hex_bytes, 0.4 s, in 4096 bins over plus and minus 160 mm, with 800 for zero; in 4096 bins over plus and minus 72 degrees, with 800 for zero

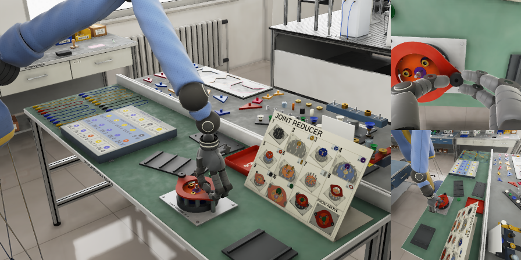R 9 827 1300, 1 100 0, 58 0 -81, 21, tips 0 -24 159, 15 20 160, -15 18 160. Base. Camera 905, -2 41 91, 100 6 0

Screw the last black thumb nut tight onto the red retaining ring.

8157FE8058007F7D52F9380082B7DF8007CC7EA8007CB7EA800800800
